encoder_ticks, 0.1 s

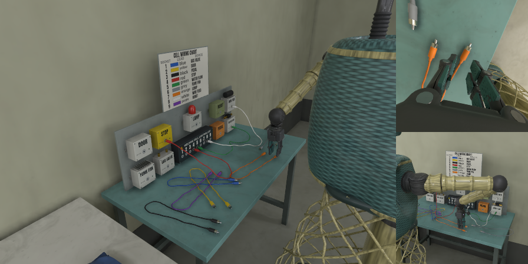R joints 99 67 40 131 -119 -63 161, 456 -351 53, -1 -9 -100, -100 0 1, 32. Torso joints 759. Base. Camera -26 971 775, 58 -71 -40, -79 -61 -3
3175,2815,2508,3541,699,1334,3879,32,759,0,0,2048

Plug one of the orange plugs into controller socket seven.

3148,2798,2504,3519,680,1358,3900,32,759,0,0,2048
